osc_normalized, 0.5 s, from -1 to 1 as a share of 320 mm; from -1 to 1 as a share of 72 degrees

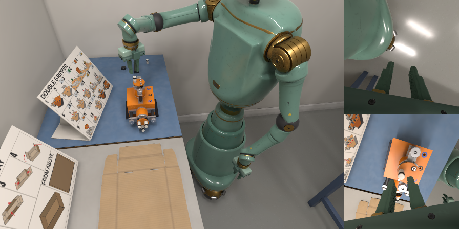R 519 -169 1053, 0 -1 -100, -97 -25 0, 22. L 74 282 483, 0 0 -100, 2 100 0, 30. Base. Camera 729 688 1638, -31 -63 -71, -91 41 3

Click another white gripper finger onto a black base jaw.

[-0.002, 0.000, 0.026, 0.000, 0.000, 0.000, 0.59, 0.000, 0.000, 0.000, 0.000, 0.000, 0.000, 0.46, 0.000, 0.000, 0.000]
